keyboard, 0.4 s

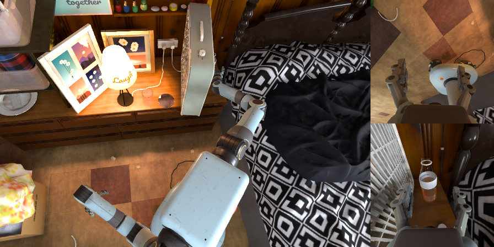R 336 1243 1028, 3 31 95, 100 -1 -3, 88. L -328 1372 148, 10 99 -6, 55 0 84, 104. Camera 1942, 9 90 43, 99 -10 0

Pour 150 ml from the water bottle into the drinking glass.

R> f28 w1 L> d5 f44 s3 k1 l2
